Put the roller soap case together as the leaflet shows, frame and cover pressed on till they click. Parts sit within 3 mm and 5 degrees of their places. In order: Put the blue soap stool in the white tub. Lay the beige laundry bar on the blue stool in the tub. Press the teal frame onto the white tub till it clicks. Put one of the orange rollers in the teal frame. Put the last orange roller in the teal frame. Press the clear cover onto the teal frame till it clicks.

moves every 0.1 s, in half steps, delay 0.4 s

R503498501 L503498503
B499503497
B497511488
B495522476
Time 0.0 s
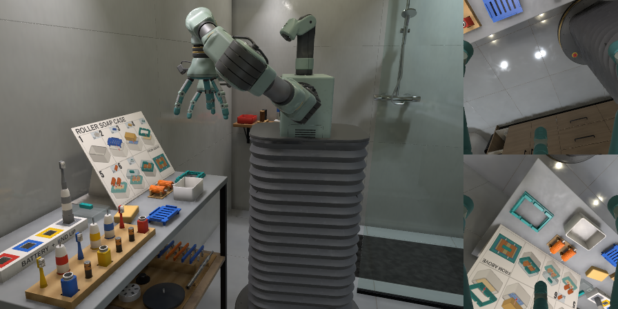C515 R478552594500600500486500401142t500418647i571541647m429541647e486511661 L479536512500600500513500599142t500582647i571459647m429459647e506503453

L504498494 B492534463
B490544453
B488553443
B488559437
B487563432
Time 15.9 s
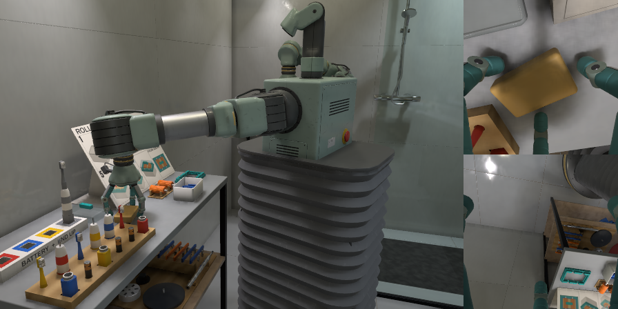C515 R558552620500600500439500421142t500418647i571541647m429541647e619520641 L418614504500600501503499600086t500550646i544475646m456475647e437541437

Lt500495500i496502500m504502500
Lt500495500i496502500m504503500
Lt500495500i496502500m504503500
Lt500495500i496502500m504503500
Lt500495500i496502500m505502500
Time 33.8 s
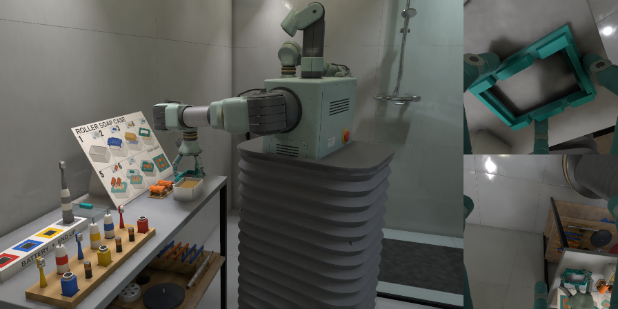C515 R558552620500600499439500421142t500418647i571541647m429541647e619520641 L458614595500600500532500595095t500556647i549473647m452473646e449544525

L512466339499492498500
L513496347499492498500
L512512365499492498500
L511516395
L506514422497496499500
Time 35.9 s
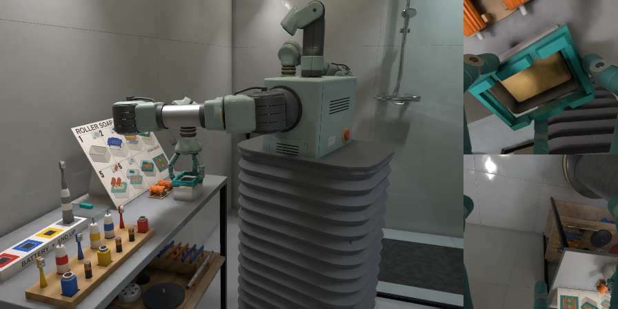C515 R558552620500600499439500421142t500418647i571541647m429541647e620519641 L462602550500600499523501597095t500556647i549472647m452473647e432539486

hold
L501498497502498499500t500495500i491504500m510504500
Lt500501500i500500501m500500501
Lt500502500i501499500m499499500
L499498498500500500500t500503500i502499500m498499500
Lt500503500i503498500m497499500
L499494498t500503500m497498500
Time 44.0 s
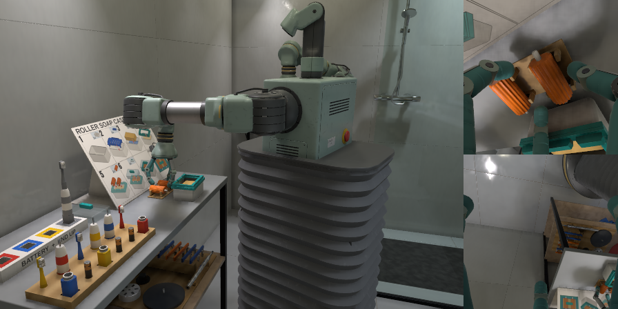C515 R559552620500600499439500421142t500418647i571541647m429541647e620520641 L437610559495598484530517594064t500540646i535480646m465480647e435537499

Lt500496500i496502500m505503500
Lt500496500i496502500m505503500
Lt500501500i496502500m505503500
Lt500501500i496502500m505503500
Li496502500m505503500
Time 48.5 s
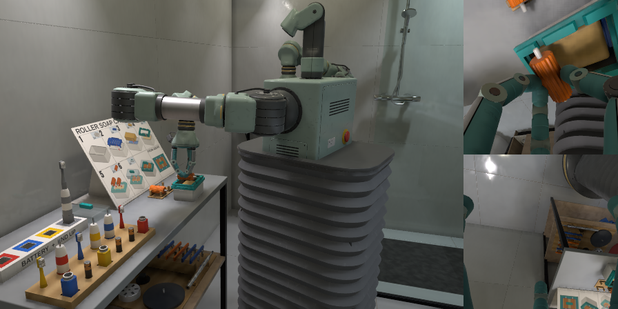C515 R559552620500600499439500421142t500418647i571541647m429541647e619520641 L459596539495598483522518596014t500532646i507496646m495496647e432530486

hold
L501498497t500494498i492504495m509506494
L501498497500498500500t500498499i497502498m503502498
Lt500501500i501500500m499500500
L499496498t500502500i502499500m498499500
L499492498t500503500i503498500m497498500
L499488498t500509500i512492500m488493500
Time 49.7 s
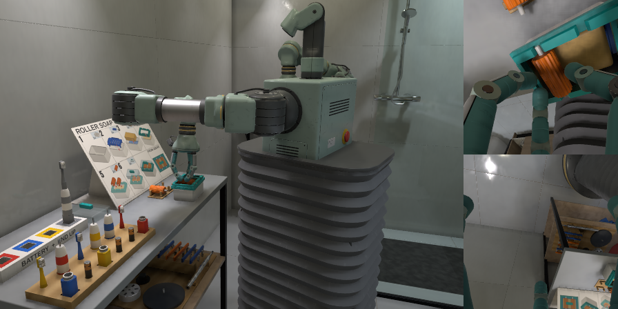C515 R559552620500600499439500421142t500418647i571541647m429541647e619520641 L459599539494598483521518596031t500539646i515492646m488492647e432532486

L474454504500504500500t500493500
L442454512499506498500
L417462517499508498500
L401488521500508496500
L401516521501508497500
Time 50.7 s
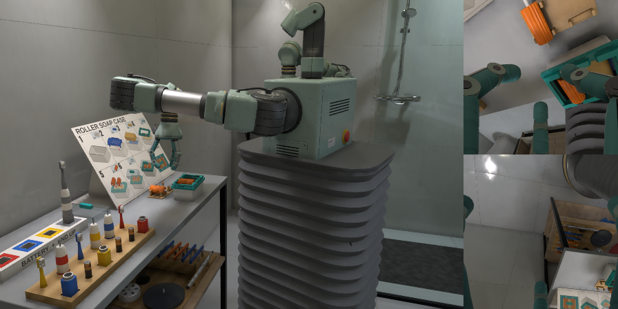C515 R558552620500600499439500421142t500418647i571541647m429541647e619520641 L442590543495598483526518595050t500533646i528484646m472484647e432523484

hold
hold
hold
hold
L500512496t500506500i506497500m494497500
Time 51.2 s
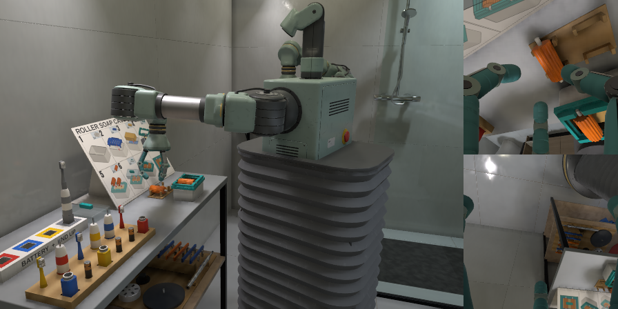C515 R558552620500600499439500421142t500418647i571541647m429541647e620520641 L433600546495598483529518594050t500533646i528484646m472484647e432529486

L500528494500498500500
L499542492
L498546490
L498538490
L501528491
L500516494
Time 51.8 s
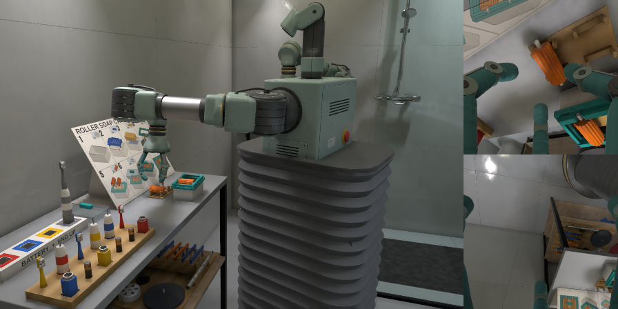C515 R559552620500600499439500421142t500418647i571541647m429541647e620520641 L433602545495598483529518594058t500537646i532482647m468482647e432530486

hold
hold
hold
hold
L502496499t500495500i496502500m505503500
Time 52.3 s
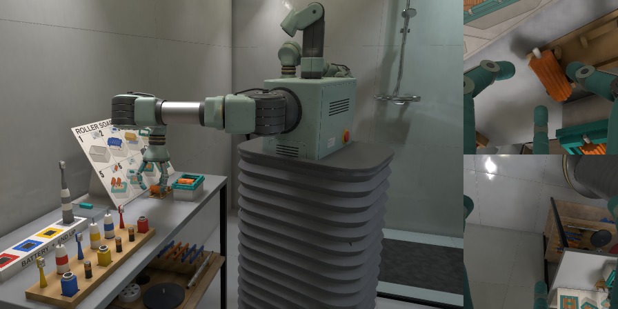C515 R558552620500600499439500421142t500418647i571541647m429541647e620520641 L432610544495598483529518594062t500539646i534481647m466481647e431535485

hold
Lt500495500i496502500m505503500
Lt500495500i496502500m505503500
Lt500495500i496502500m505503500
Lt500501500i496502500m505503500
Lt500501500i496502500m505503500
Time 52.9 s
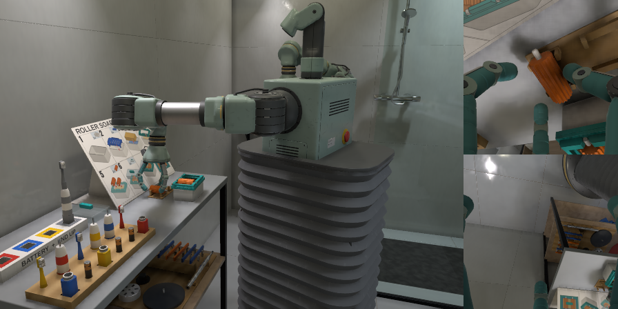C515 R558552620500600499439500421142t500418647i571541647m429541647e620520641 L432610544495598483529518594054t500535646i531482646m470483647e431535485

Li496502500m505503500
Li496502500m505503500
Li496502500m505503500
Li496502500m505503500
Li496503500m505503500
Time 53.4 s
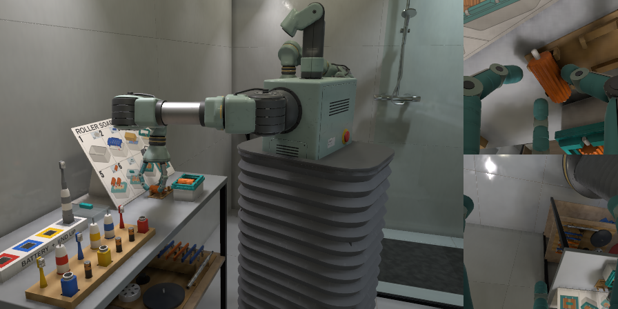C515 R559552620500600499439500421142t500418647i571541647m429541647e620520641 L432610544495598483529518594044t500533647i526485646m477487647e432535485

Li496503500m505503500
Li496503500m505503500
Li496502500m505503500
Li496502500m506503499
Li496502500m506503499
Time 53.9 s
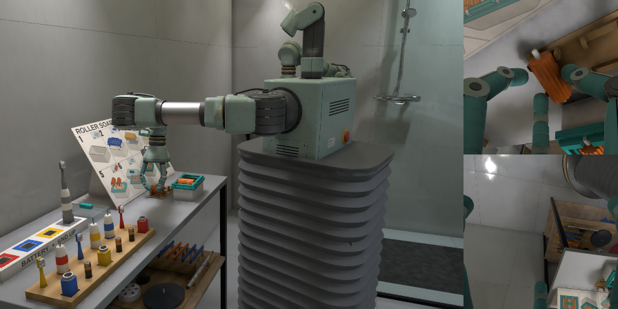C515 R558552620500600499439500421142t500418647i571541647m429541647e620520641 L432610544495598483529518594034t500533647i520489647m484491647e431535485

Li496502500m505503499
Li496502500m505503500
Li496503500m505503500
Li495503500
Li495503500m503503499
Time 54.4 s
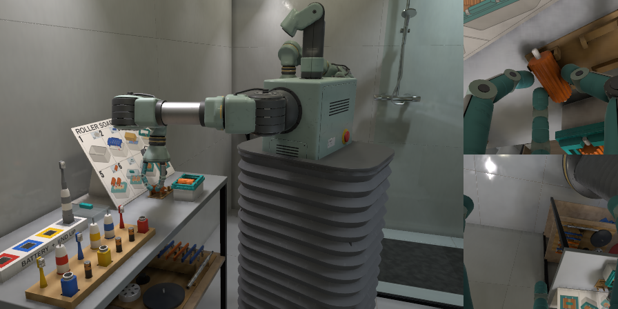C515 R559552620500600499439500421142t500418647i571541647m429541647e620520641 L432610544495598483529518594024t500533647i514492647m492495647e431535485

Li495503500
Li494503500
Lt500496499i495502497m506505496
L502496499t500492498i492505494m511507493
L502480499t500489497i489506492m514509491
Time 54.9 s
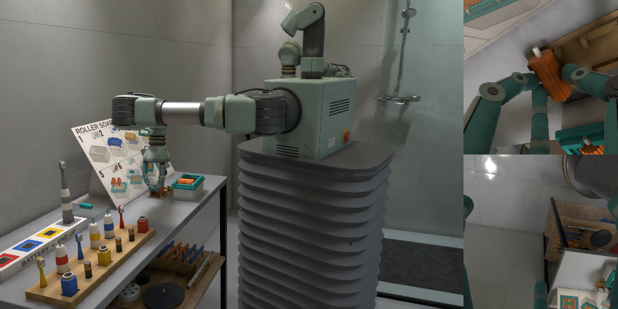C515 R559552620500600499439500421142t500418647i571541647m429541647e619520641 L432610544495598483529518594018t500534647i509495647m495495648e431535485

L504458499503500501500t500490497
L511424500t500490497i489506493m514508491e499466492
L522398500504500500500e500448489
L547388505507498497500
L575396510511494496500
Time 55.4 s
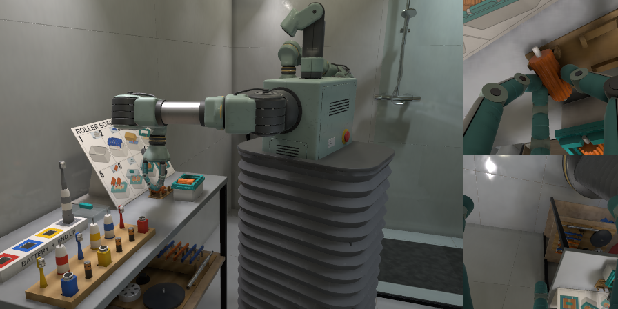C515 R558552620500600499439500421142t500418647i571541647m429541647e619520641 L432608544495598483529518594014t500532647i507497647m495497647e431534485

L605428515517492493500
L622462517519490495500
L620500516519492495500
L602524514517492495500
L570536509
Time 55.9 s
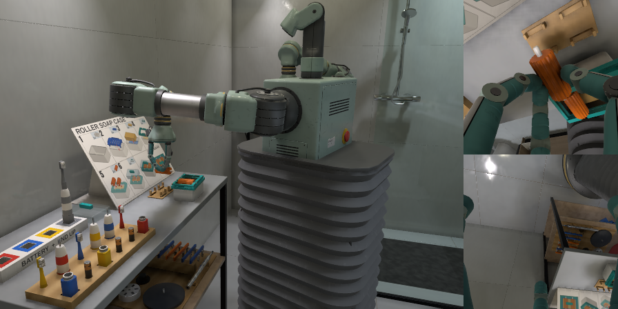C515 R559552620500600499439500421142t500418647i571541647m429541647e620520641 L440590546496599488527513595014t500532647i507497647m496497647e431526483

L541538506507498497500
L520526501
hold
L501504497
hold
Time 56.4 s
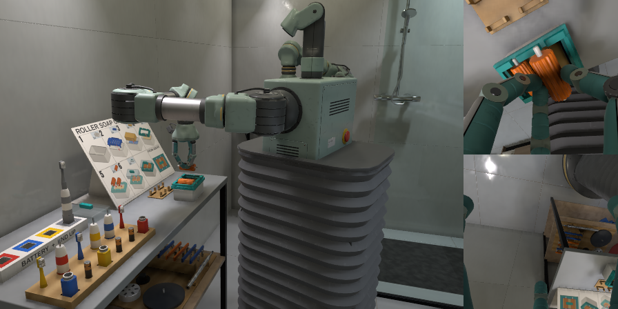C515 R559552620500600499439500421142t500418647i571541647m429541647e619520641 L460592550499600499522501597014t500532647i507497647m496497647e432530486

hold
hold
L502510495501496502500
L503522492502494506500
L503532492
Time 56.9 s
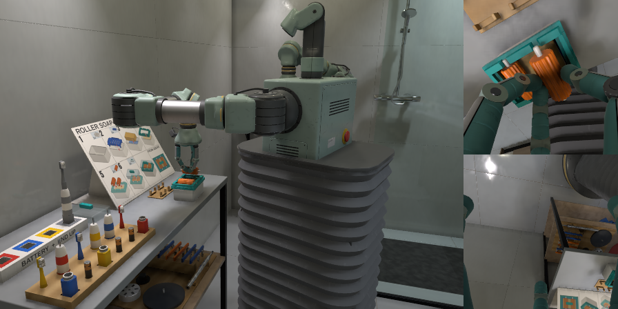C515 R559552620500600499439500421142t500418647i571541647m429541647e619520641 L462595550500600500523500597014t500532647i507497647m496497647e432533486

L502530493
L500520496
hold
L501502497
hold
hold
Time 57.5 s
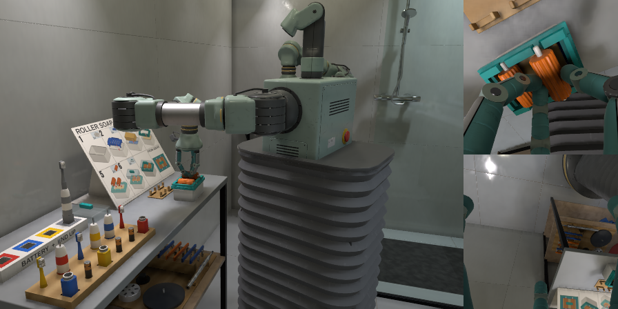C515 R559552620500600499439500421142t500418647i571541647m429541647e619520641 L462599549497600501520500598014t500532647i507497647m496497647e432536486

Lt500495499i494503497m507504496
Lt500499500i499500500m501500500
L501496497t500502500i501499500m499499500
L501494497t500503500i502499500m498499500
L501492497t500506500i506496499m494496499
L501488497t500511500i519489500m481490499
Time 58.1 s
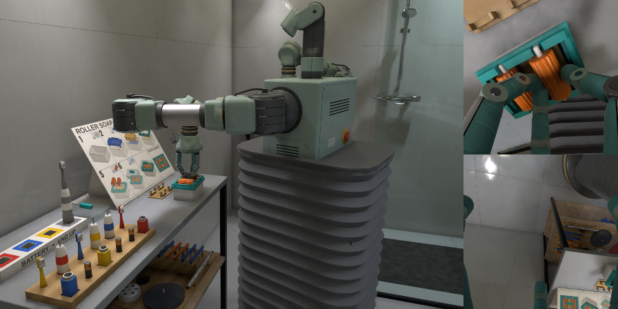C515 R559552620500600499439500421142t500418647i571541647m429541647e619520641 L462600549497600501520500598015t500533647i507497647m496497647e432537486

L499482498t500507500i518489500m479488499
L499478498t500501500m484491500
L499472498t500496500
L498470494t500494500
L490462480500492500500t500493500
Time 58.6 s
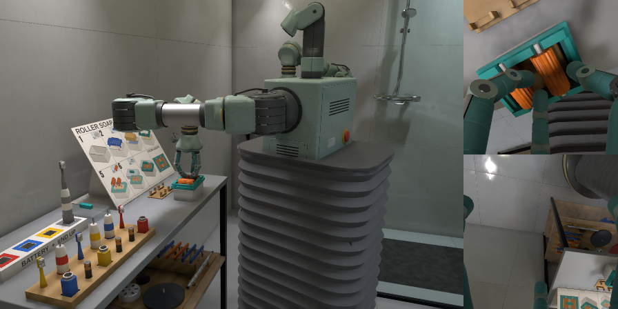C515 R559552620500600499439500421142t500418647i571541647m429541647e619520641 L462599549497600501520500598038t500542647i519490647m484490647e432537486

L477458462500482500500t500493500
L453454430500466500500
L430454403500452500500
L407458384501440497500
L391464375501432497500
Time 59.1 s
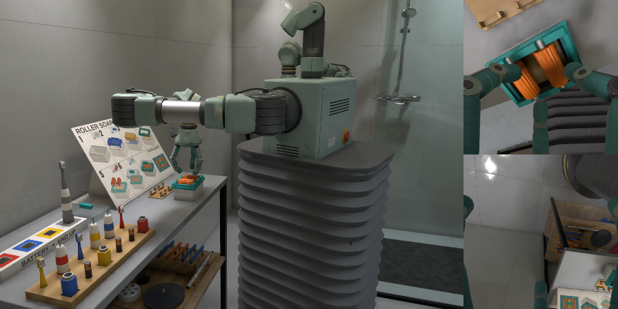C515 R559552620500600499439500421142t500418647i571541647m429541647e619520641 L461593548497600501517500599049t500534647i528484647m473484647e431532484

L378472380501426497500
L368480388499422498500
L358490401499422498500
L351502410500422500500
L345516423500424500500
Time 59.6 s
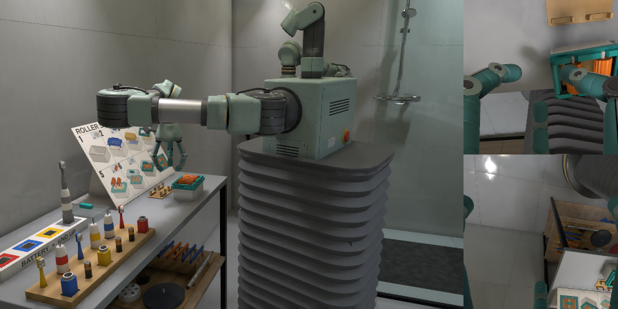C515 R558552620500600499439500421142t500418647i571541647m429541647e619520641 L445586529498600501483499599048t500532647i528484647m473484647e431529463

L343530434500424500500
L343544450500428500500
L347554461500432500500
L363556474501440502500
L381554482501450502500
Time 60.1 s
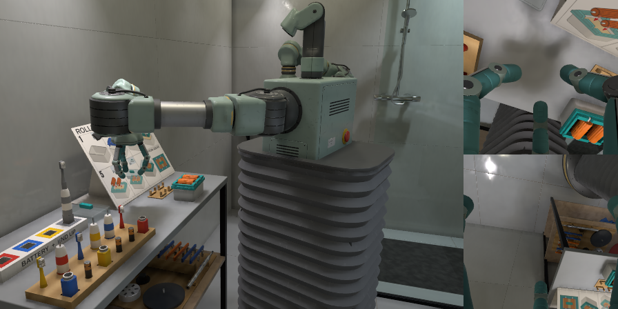C515 R558552620500600500439500421142t500418647i571541647m429541647e619520641 L417586511500600500435500576048t500532647i528484647m473484647e435530443

L410544490499462503500
L436532495499474503500
L465518499499486503500
hold
L497500499501498502500
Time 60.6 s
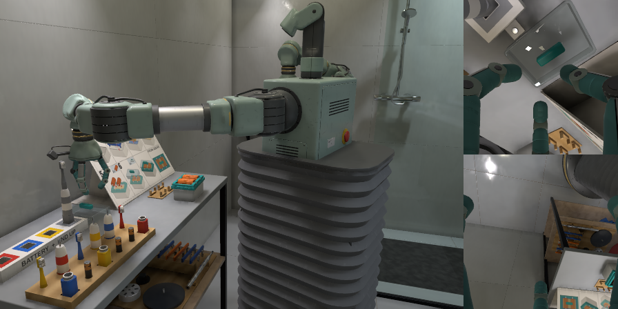C515 R558552620500600500439500421142t500418647i571541647m429541647e619520641 L388596504501600500409501541048t500532647i528484647m473484647e433535447

hold
hold
hold
hold
L503496501
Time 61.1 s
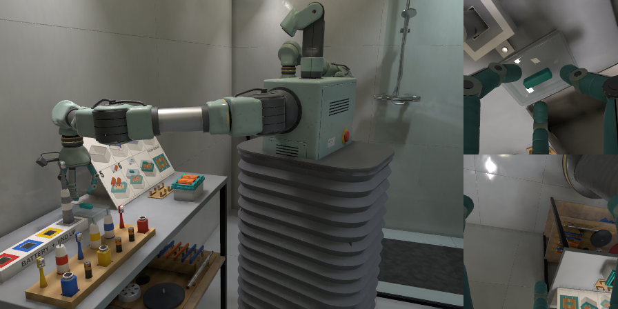C515 R558552620500600500439500421142t500418647i571541647m429541647e620520641 L382600503500600500406500533048t500532647i528484647m473484647e432537453

hold
L503496501
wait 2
L505512507t500494500i495502500m505503500
L507526512
L508540514t500494500i495502500m505503500
L505542513t500497499i497502499m503502499
L505538509t500494498i493505497m507505497
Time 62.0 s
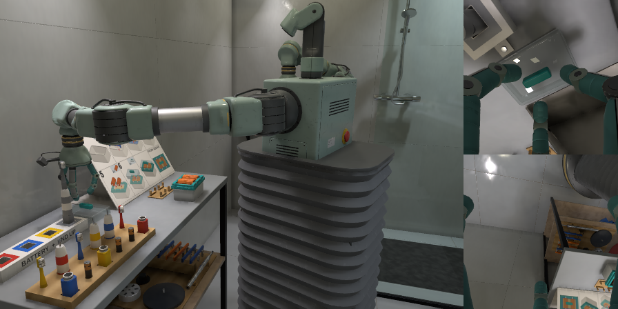C515 R558552620500600500439500421142t500418647i571541647m429541647e620520641 L382599504500600500406500533048t500532647i528484647m473484647e432537453

L504528505t500499500i499501500m501501500
Li500500501
L502506499t500502501
hold
hold
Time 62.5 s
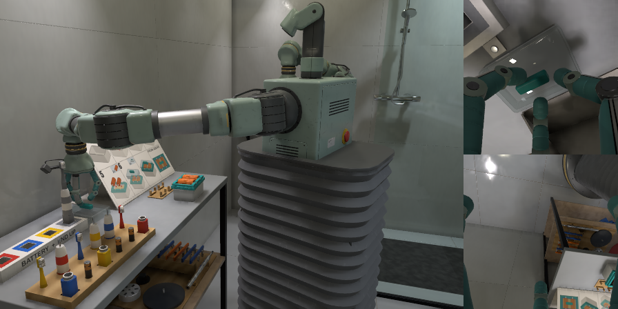C515 R558552620500600500439500421142t500418647i571541647m429541647e620520641 L383606506500600500406500533032t500524646i521488646m479488646e432541455

hold
L501496497t500496500i496502500m504502500
L500496496499500498500t500495500i495502500
Lt500495500i495503500m505502500
Lt500495500i495503500m505503500
Lt500495500i495503500m504503500
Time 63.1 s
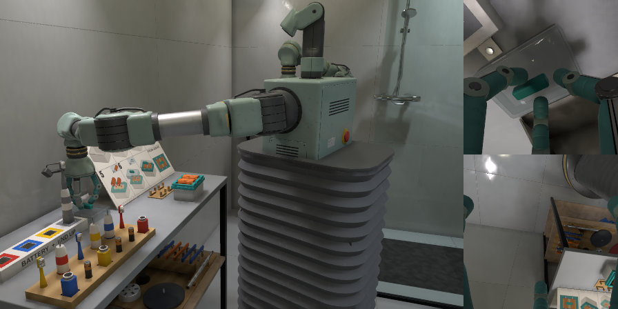C515 R558552620500600500439500421142t500418647i571541647m429541647e620520641 L383609506500600500406500533032t500524647i521488647m479488647e432542455

Lt500495500i495503500m505503500
Lt500495500i495503500m505503500
Lt500497499i496502498m504502498
Lt500494496i491505494m509505494
Lt500490494i486508491m513508491
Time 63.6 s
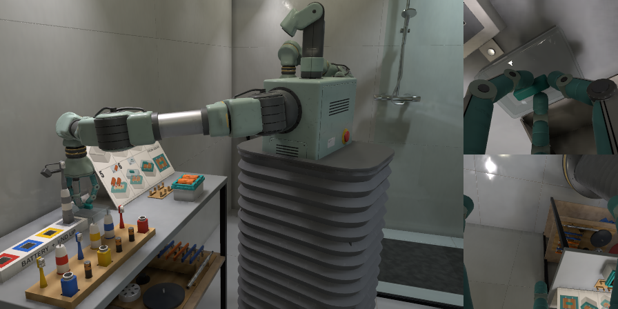C515 R558552620500600500439500421142t500418647i571541647m429541647e620520641 L382609506501600500406501533018t500516647i514492647m485492647e432542456

Lt500489494i486508491m514508491
Lt500490495m513507492
Lm513507493
L504494499i487507493
L509478495
L518454491500504500500
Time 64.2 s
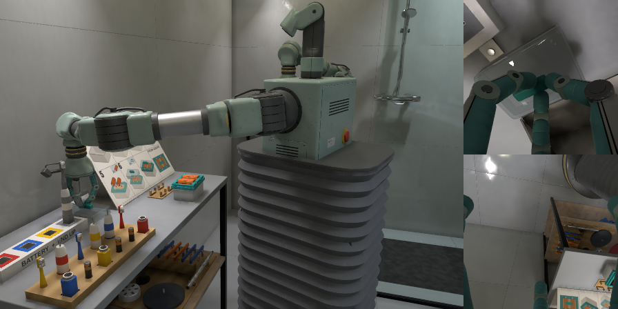C515 R558552620500600500439500421142t500418647i571541647m429541647e620520641 L382609506501600500406501533012t500514646i512493646m487493646e432542456

L538422481500510500500
L561398470500518500500
L587382458500524500500
L603376449500528500500
L613374443500532500500
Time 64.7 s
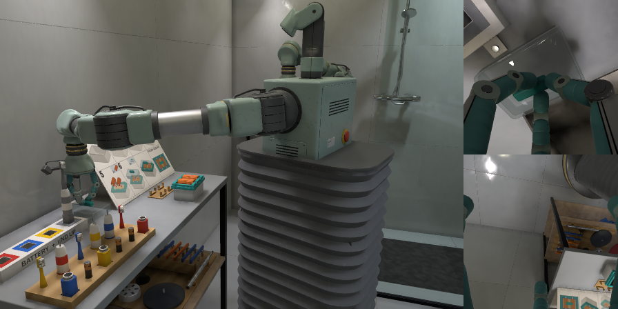C515 R558552620500600500439500421142t500418647i571541647m429541647e620520641 L384605505501600500406501534012t500514646i512493646m487493646e432541455

L619376443499534498500
L622378444499536498500
L627382451499538498500
L634392465499546498500
L646404484499554498500
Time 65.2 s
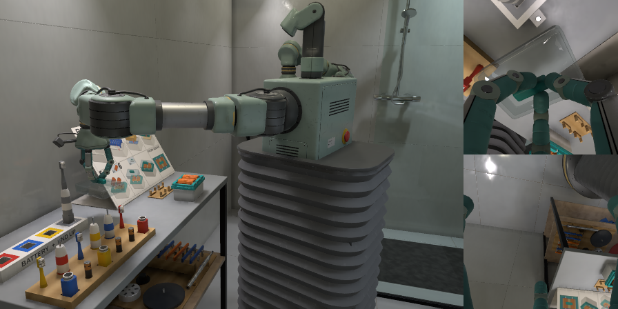C515 R558552620500600500439500421142t500418647i571541647m429541647e620520641 L401582497499600500413499550012t500514646i512493646m487493646e436530438

L656428514499566498500
L659452543499572498500
L651484574499578498500
L637510599499578496500
L614536621499572496500
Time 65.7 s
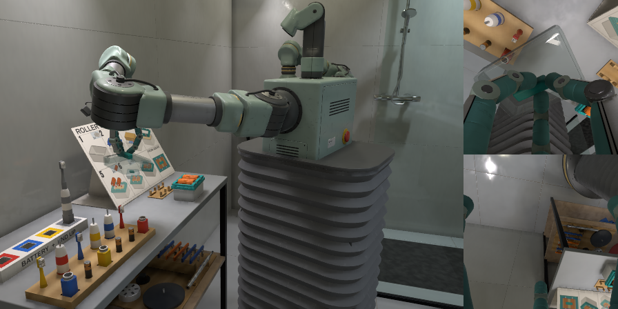C515 R558552620500600500439500421142t500418647i571541647m429541647e619520641 L427561490499600500432499573012t500514646i512493646m487493646e444522424

L588556637499566496500
L561572646501556497500
L541582649501550497500
L528586648502542499500
L520588645502540499500
